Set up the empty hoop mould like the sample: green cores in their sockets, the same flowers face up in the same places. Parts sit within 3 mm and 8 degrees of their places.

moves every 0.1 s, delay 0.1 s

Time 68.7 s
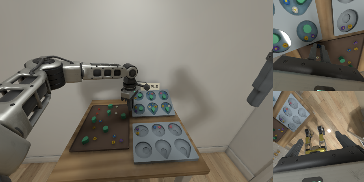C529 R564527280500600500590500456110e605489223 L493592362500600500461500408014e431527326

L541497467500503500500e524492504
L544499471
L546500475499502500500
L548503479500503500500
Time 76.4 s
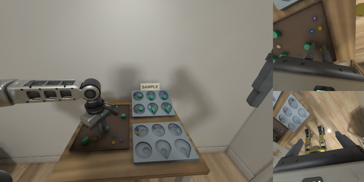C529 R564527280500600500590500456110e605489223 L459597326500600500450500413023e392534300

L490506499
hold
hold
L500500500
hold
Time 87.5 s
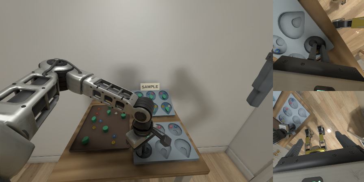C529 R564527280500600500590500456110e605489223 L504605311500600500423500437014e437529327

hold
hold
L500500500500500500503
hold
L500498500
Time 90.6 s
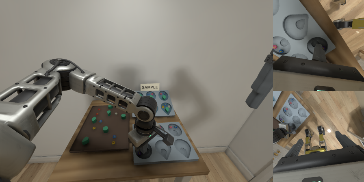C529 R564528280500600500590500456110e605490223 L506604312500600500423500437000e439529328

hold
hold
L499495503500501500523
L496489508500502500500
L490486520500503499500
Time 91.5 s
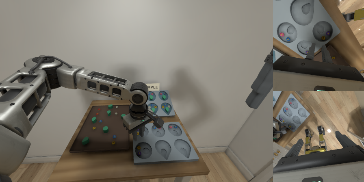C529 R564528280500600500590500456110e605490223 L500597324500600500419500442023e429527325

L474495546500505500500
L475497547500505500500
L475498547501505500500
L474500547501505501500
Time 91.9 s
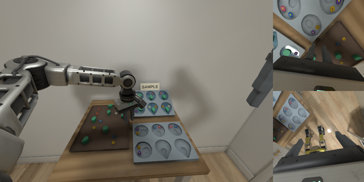C529 R564527280500600500590500456110e605489223 L489594345501600499415500448023e421527322

L474501547501505501500
L475503547500505500500e504502502
L476504546500505500500
L476505545501505500500
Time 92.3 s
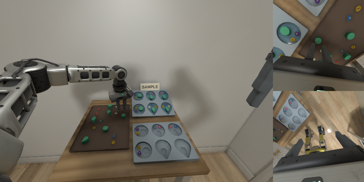C529 R564527280500600500590500456110e605489223 L477595365500600499411500454023e421529322

L478508541501505500500
L484510530
L491510518501502500500
L496507509
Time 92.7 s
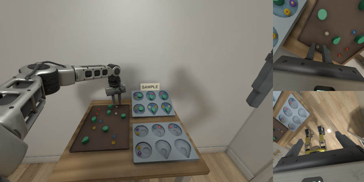C529 R564528280500600500590500456110e605489223 L468598382500600499409500459023e426532325

hold
hold
hold
hold
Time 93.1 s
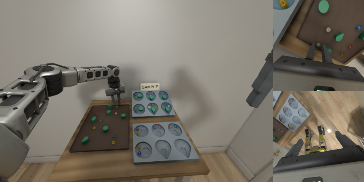C529 R564528280500600500590500456110e605489223 L467600384500600500408500460023e427533325

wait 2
L500505500
L500511500
L500514500
L500513500
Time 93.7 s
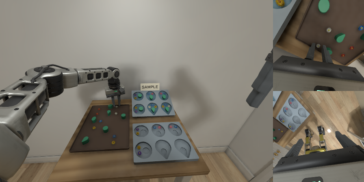C529 R564528280500600500590500456110e605489223 L467603384500600500408500460023e427534325

L500509500
L500505500
L500502500
L500501500
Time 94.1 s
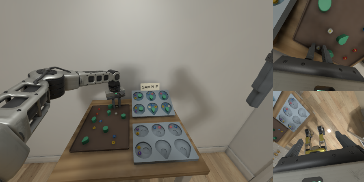C529 R564528280500600500590500456110e605489223 L467606384500600500408500460023e428536325

hold
hold
L500500500500500500490
hold
hold
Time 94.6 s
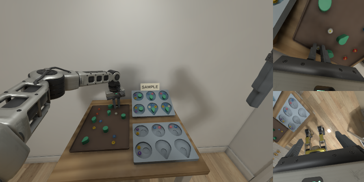C529 R564528280500600500590500456110e605489223 L467606384500600500408500460014e428536325

hold
L500499500
L500495500
L501489499500499500500e501492501
L505485494500496500500
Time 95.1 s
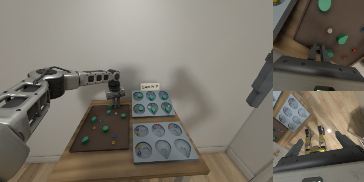C529 R564528280500600500590500456110e605489223 L467605384500600500408500460014e428536325

L511483487500493500500
L520484476500488500500
L529486466499485500500
L533489461499484500500
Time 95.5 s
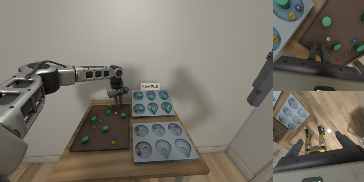C529 R564527280500600500590500456110e605489223 L474598376500600500415500448014e426531324

L534492459500484500500e502490500
L535494458500484500500e506489501
L535495458499483500500e511493503
L535497459499483500500e515494504
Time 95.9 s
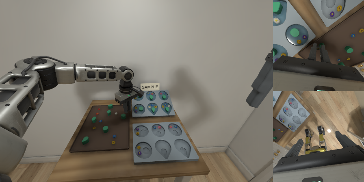C529 R564528280500600500590500456110e605489223 L489595359500600501429500429014e426527324

L535498459500484500500e517493504
L535499458500484500500e522495505
L535500458499483500500e525495505
L535501458499483499500e527494504
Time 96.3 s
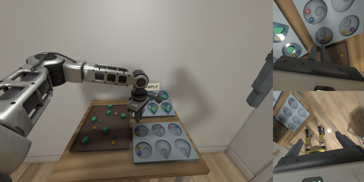C529 R564528280500600500590500456110e605489223 L504594341500600501448500414014e433524326

L534503459500484499500
L533505460500484500500
L531507463499484500500
L523509473499488500500
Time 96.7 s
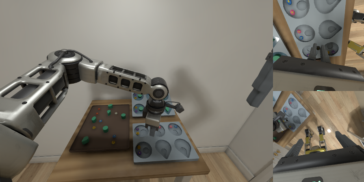C529 R564527280500600500590500456110e605489223 L518595323500600500470500405014e447522328

L514509484500493500500
L506506493500496499500
L502503498
hold
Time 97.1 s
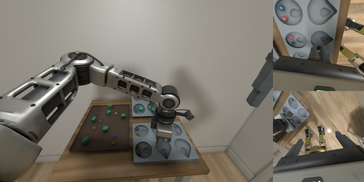C529 R564527280500600500590500456110e605489223 L524598317500600500480500402014e455524328

hold
hold
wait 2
L500505500e502500500
L500511499e504502500
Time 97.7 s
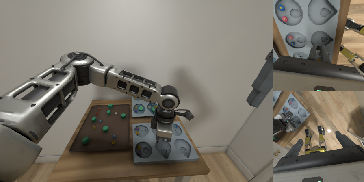C529 R564527280500600500590500456110e605489223 L524599317500600500480500402014e455524328

L500515499
L500514500500501500500
L500510500
L500506500
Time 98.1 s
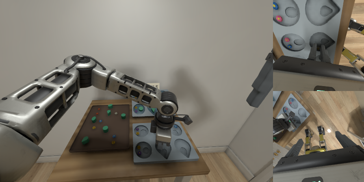C529 R564527280500600500590500456110e605489223 L524604317500600500479500402014e456526328

L500503500
hold
hold
L500500500500500500503
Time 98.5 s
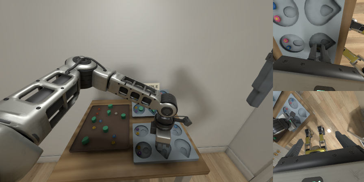C529 R564527280500600500590500456110e605489223 L524605317500600500479500402014e456527328

hold
L500499500
L500494500
L499488500
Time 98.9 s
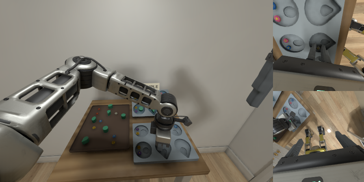C529 R564527280500600500590500456110e605489223 L524605317500600500479500402017e456527328

L494484502500498500500
L485483505500497500500
L471485509500495500500
L459488513500494500500e457491496
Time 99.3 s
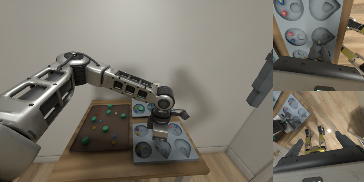C529 R564527280500600500590500456110e605489223 L519598318500600500482500402017e452524328

L453491515500493501500
L451493515500493501500
L450496515500493500500
L450497516500493500500
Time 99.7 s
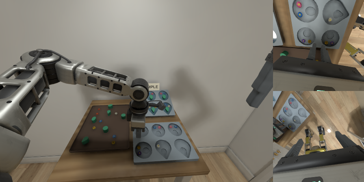C529 R564528280500600500590500456110e605489223 L499595324500600500493500400017e432522325

L450498516500493500500
L450499515500494501500e455506476
L450501515499494501500
L450501516500493501500
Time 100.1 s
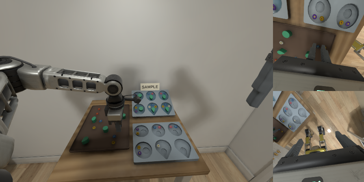C529 R564527280500600500590500456110e605489223 L477594331500600500503500400017e410525316

L450503516500493500500
L450505515500493500500
L452507515500493501500
L457508514500493501500
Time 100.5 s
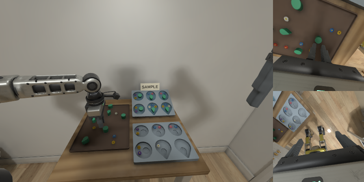C529 R564527280500600500590500456110e605489223 L455596338501600500513500401017e394532303

L468509510500495501500
L481510506
L492507503500499500500
hold
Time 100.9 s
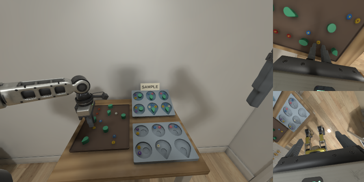C529 R564527280500600500590500456110e605489223 L443600342500600500519500402017e389536296

L500500500
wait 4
L500505500500500500506
L500511500
L500514500
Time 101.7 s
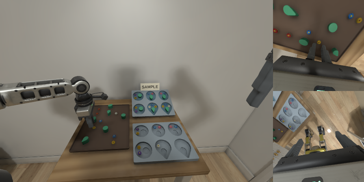C529 R564527280500600500590500456110e605489223 L443601342500600500519500402023e388536296

L500513499
L500509500
L500505500
hold
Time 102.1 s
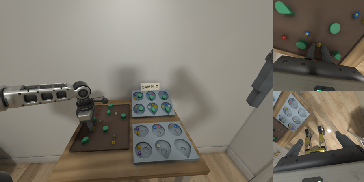C529 R564527280500600500590500456110e605489223 L443606342500600500519499402023e389536296

L500501500
hold
hold
L500500500500500500490
hold
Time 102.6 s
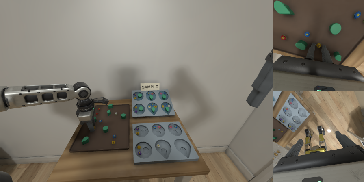C529 R564527280500600500590500456110e605489223 L443606342500600500519499402023e389536296

hold
hold
L500499500
L500494500
L502489500
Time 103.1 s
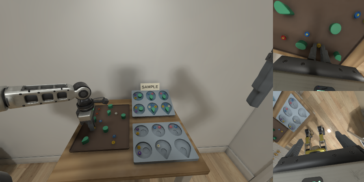C529 R564527280500600500590500456110e605489223 L443606342500600499519499402014e389536296

L508485498
L517484495500499500500
L532484491e514488516
L545486488500498500500
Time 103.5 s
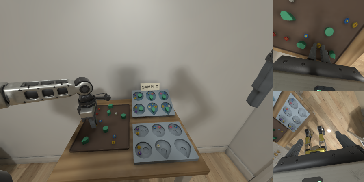C529 R564527280500600500590500456110e605489223 L449600340500600500520500402014e390535298

L551489486500498501500
L553492485500498500500
L553494485500498500500
L554495484500498499500e541484528
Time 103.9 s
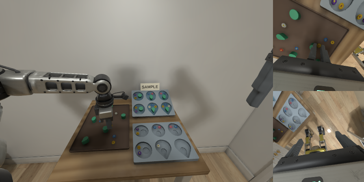C529 R564527280500600500590500456110e605489223 L471595334500600500523500403014e401528310

L554497485500498499500e546485526
L554498485500498500500e549489524
L554499485500498500500e552491520
L553500485500498499500e552493515
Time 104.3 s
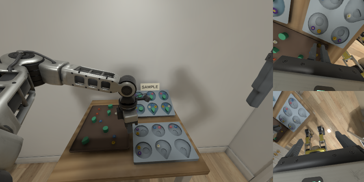C529 R564528280500600500590500456110e605489223 L494594327499600500526500403014e421523322

L553501485500498499500e554495511
L553502485500498499500
L552504486500498499500
L548507487500498500500
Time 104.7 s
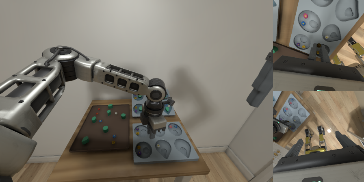C529 R564527280500600500590500456110e605489223 L517594321500600500529500404014e445520327

L536509490500498500500
L522510494
L510506498
hold
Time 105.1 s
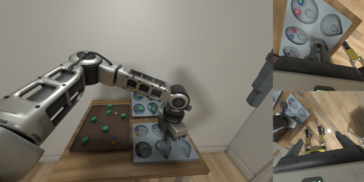C529 R564527280500600500590500456110e605489223 L531598317499600500531500405014e462523327

L500500500
hold
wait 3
L500506500
L499512500e503503500
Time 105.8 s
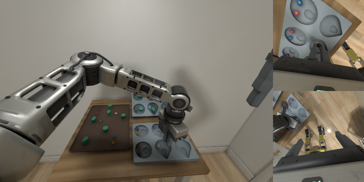C529 R564527280500600500590500456110e605489223 L531598317500600500531500405014e462523327

L499515500
L500513500
L500510500
L500507500
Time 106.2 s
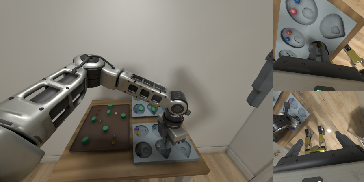C529 R564527280500600500590500456110e605489223 L531604317500600500531500405014e463526327

hold
hold
hold
L500500500500500500503
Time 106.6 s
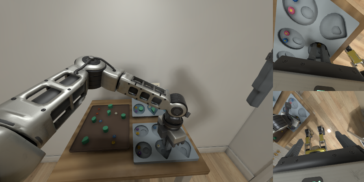C529 R564527280500600500590500456110e605489223 L531606317500600500531500405014e464527327

hold
L500497500
L500491500
L497486501500499500500
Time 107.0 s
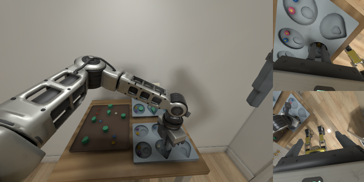C529 R564527280500600500590500456110e605489223 L531605317500600500531500405017e464526327

L491483502500496500500
L480483504500493500500
L467484507500491500500e464488501
L456487509500490500500e455489499
